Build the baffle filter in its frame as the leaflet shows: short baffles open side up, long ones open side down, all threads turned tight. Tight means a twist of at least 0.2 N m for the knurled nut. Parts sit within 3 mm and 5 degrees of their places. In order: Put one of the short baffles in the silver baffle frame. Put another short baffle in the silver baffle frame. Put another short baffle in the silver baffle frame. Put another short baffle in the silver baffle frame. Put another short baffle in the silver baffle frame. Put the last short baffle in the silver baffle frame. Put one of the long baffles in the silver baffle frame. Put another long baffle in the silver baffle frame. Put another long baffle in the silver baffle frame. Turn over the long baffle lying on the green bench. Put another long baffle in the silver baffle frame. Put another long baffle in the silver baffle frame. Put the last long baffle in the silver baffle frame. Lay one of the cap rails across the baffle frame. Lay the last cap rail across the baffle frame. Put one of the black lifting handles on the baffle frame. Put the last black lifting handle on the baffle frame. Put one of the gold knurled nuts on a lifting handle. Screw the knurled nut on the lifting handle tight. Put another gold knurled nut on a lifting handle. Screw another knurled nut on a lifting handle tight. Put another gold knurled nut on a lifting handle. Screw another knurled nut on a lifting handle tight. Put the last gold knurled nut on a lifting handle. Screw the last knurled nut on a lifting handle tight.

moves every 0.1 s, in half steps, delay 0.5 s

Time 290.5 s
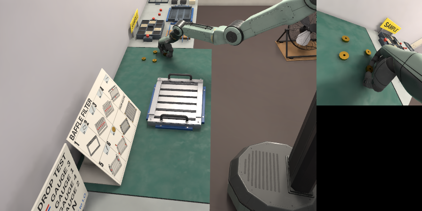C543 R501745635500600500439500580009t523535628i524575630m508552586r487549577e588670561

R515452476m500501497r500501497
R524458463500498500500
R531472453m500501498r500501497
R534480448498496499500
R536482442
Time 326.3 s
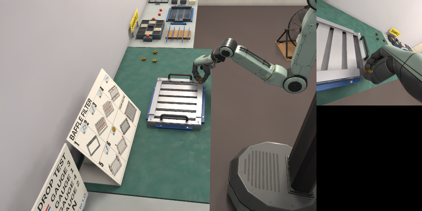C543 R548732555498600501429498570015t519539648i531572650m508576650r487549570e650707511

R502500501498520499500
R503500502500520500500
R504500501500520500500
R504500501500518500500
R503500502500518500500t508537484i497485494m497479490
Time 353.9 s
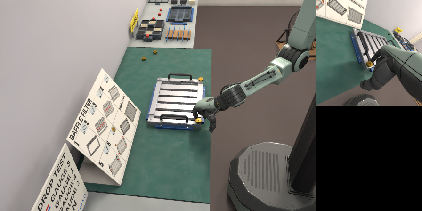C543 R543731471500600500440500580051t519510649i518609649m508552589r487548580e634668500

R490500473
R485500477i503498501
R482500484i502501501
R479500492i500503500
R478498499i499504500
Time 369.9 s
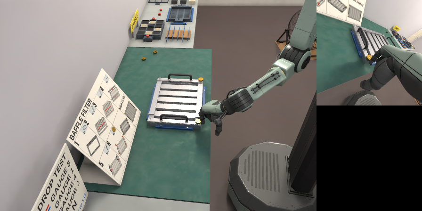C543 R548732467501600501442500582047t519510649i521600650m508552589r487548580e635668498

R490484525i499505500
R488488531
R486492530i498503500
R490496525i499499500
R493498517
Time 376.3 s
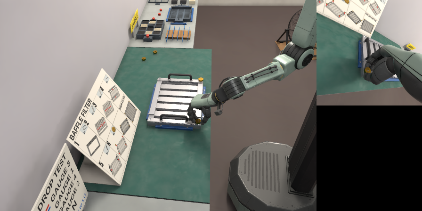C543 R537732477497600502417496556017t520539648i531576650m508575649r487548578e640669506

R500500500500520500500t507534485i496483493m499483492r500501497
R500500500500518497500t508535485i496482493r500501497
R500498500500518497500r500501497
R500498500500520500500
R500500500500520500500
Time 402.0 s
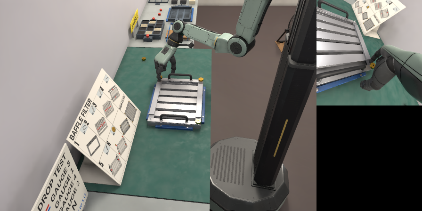C543 R500731566501600501420501439050t520510649i521606649m508553589r487549580e587669534

R518500516i502491501
R523500506i502490500
R526500499i503491500
R526500491
R522500483
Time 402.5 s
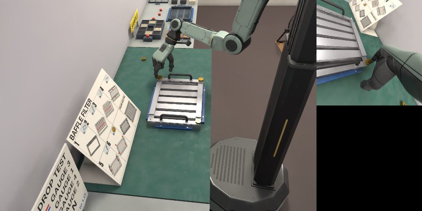C543 R498731572500600501420500440051t519510649i517608649m508553589r487549580e584668537

R514500480i501502500
R508502479i500504500
R501502478i499505500
R495500479i499505500
R487500481i499508500
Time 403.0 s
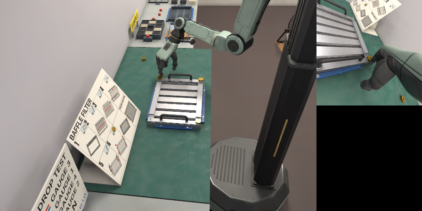C543 R504731574500600501420500441045t519510649i519597650m508553589r487549580e587668536

R480500483i500509500
R474500491i499510500
R473500500i499509500
R474500509i498507500
R478500517
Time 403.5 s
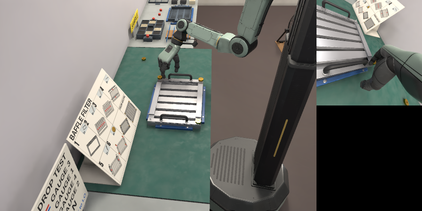C543 R506731568500600501420501440045t520510649i520596650m508553589r487549580e590669532

R485498521i498499500
R492500521i499496500
R498500523i499494500
R505500521i500493500
R513500519i501492500
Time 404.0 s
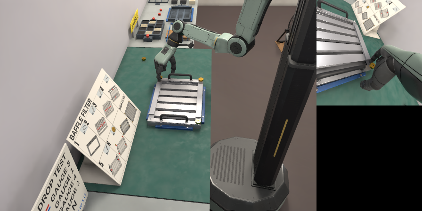C543 R500731566501600501420501440051t519510649i520608650m508553589r487549580e587669534

R518500516i501491500
R524500507i502491500
R527500500i503492500
R526500491
R522500483
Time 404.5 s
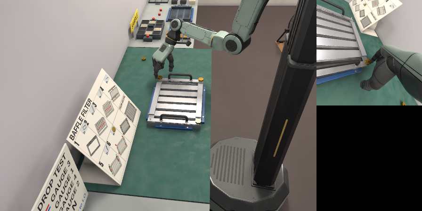C543 R498731572500600501420500440051t519510649i518608650m508553589r487549580e584668537

R513500482i500503501
R508502479i500504501
R501500478i500504500
R493500478i500505500
R487500481i499506500
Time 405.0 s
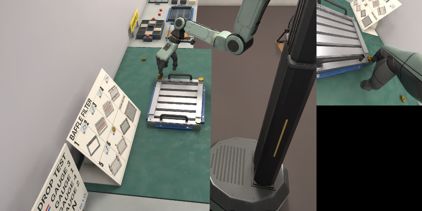C543 R504731574500600501420500440046t520510649i520597649m508553589r487549580e587668536

R482500484i499508500
R476502493i498508500
R473500500i498508499
R474498509
R476498517
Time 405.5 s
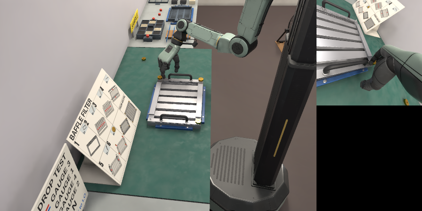C543 R506731568500600501420501440045t520510649i520596650m508553589r487549580e590669532

R482500522i498500500
R491500523i498497500
R497498515i499495501
Ri500494501
Ri501493501
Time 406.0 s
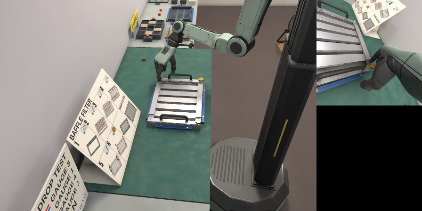C543 R500731566501600501420501439050t519510649i520606650m508553589r487549580e587669534

Ri502492500
Ri502492500
Ri502491500
R505500503i502491500
R508500513i502490500
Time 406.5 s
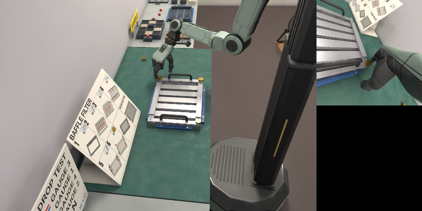C543 R497731570500600501420501440051t519510649i517607650m508553589r487549580e584668537

R513500519i502489500
R519500518i502488501
R524500512i503489501
R528500503
R526500494
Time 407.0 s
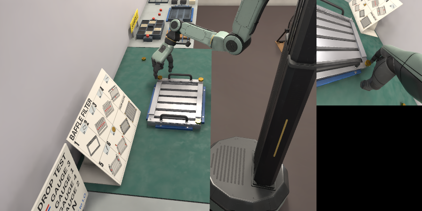C543 R497731570500600501420501440050t519510649i518606649m508553589r487549580e584668537

R520500490i500503500
R514500488i499507500
R512502484
R507502480i499505500
R499500477i499505500
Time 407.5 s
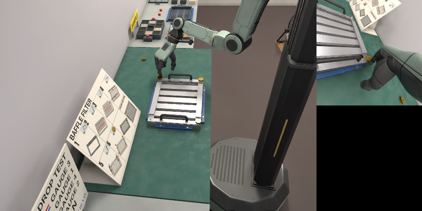C543 R502731574500600501420500441044t519510649i521594650m508553589r487549580e585668537

R492500477
R484500481i499507499
R478500487i499508499
R473500496i498508499
R473500503i498508500
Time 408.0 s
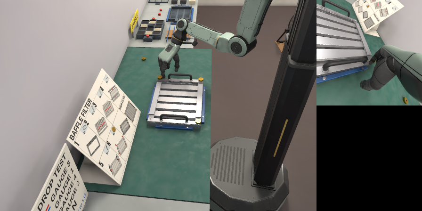C543 R506731570500600501420501440046t520510649i520598650m508553589r487549580e589669533

R475500511
R479498519
R487498522i499498500
R495500524i500496500
R503500524i500494500
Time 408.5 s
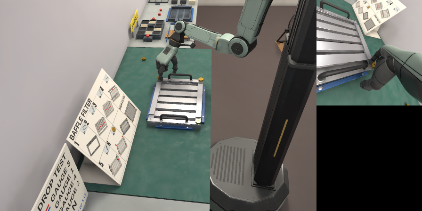C543 R502732566501600501420501440047t520510649i521601650m508553589r487549580e589669533

R509500519i500493500
R514500518i501491500
R521500512i502491500
R525500506i503491501
R527500497i503493501
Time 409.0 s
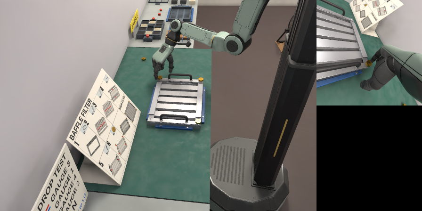C543 R498731570500600501420501440051t519510649i518608650m508553589r487549580e584668537

R524500487i502495501
R518500481i501499500
R511500481i501501500
R505502479i500504500
R498500479i499504500
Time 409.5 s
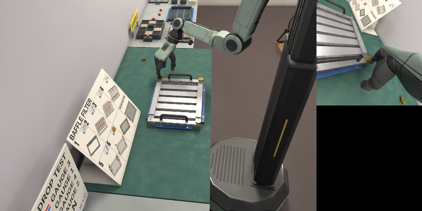C543 R501731575500600501419500441047t519510649i518601649m508553589r487549580e585668537

R492500480i499505500
R486500482i499507500
R479500485i499508500
R473500493i498509500
R473500503i498508499
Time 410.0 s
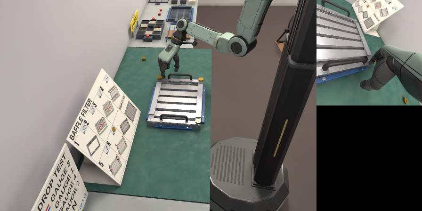C543 R506731570500600501420501440046t520510649i521597650m508553589r487549580e589669533

R475500514i498507499
R479498519i498503499
R485498524i498499500
R494498525i499496500
R504498522i500495501
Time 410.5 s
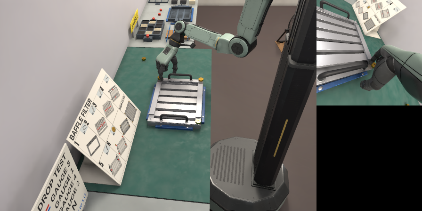C543 R502732565501600501420501440047t520510649i521600650m508553589r487549580e589669533

R510500520i500493501
R516500516i501492501
R519500511i502491501
R524500505i503491501
R527502497i503492500
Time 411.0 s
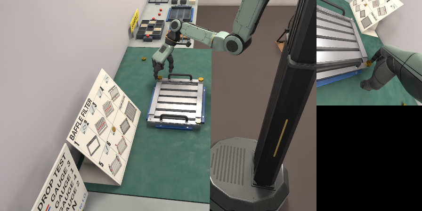C543 R498731570500600501420501440051t519510649i518609649m508553589r487549580e584668537

R525502489i503495500
R520502482
R512500479i501502500
R505500479i499504500
R498500479i499504500
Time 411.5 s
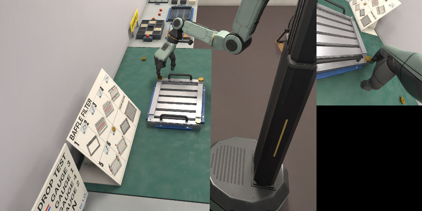C543 R501731575500600501419500441048t519510649i518602650m508553589r487549580e585668537

R493502478i499505500
R485502480i499508500
R483500486i499509500
R486500495i499510500
Ri499509499
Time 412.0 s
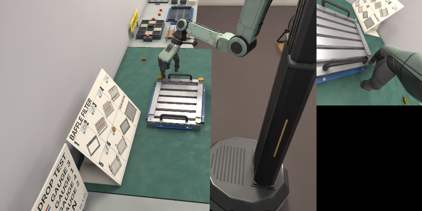C543 R506731570500600501420501440045t520510649i520597650m508553589r487549580e589669533

hold
Ri498504499
hold
R496500502i498500500
R490500503
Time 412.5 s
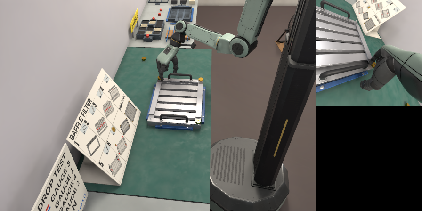C543 R504732566500600501420501440047t520510649i520601650m508553589r487549580e590669532

R488500504i498499500
R486500502
R485498504i498498500
R487498508
R487498511i499497500
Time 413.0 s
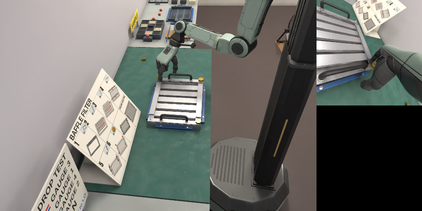C543 R503732566500600501420501440049t519510649i520605650m508553589r487549580e589669532

R488498514i499496500
R491500513i499495500
R494500513i499494500
R497500515i499493500
R497500518i500492500
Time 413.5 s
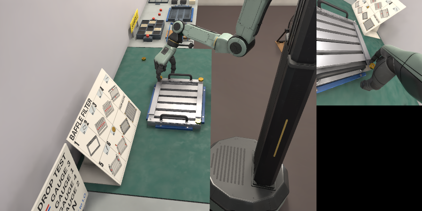C543 R500732566501600501420501439049t519510649i519605650m508553589r487549580e587669534

R498498516i500491501
R502500514i501490501
R505500513i501489501
R508500513i502489500
R509500511i502489500
